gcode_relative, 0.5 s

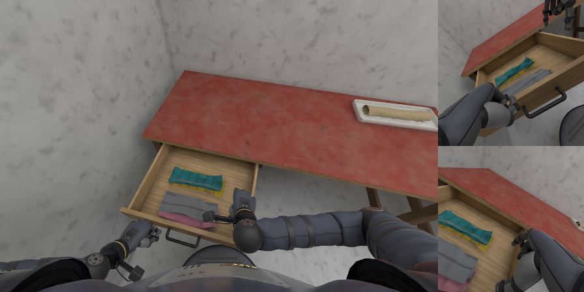R 322 -50 862, 12 15 -98, 96 -25 8, 55, tips 15 -1 125, 15 94 126, 6 44 74, -10 40 66, -22 39 59. L 227 231 809, 2 -16 -99, -97 25 -6, 0, tips 35 -65 102, 21 -42 64, 5 -40 64, -10 -38 59, -22 -38 55. Base. Head 0 54. Camera 123 0 1506, 58 0 -81, 0 -100 0

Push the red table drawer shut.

T1 G91 G1 X4.0 Y-66.0 Z15.1 A-3.6 B-1.8 C-0.2 S54.8
T2 G91 G1 X-56.5 Y-23.5 Z-58.7 A2.3 B-2.2 C0.1 S0.0
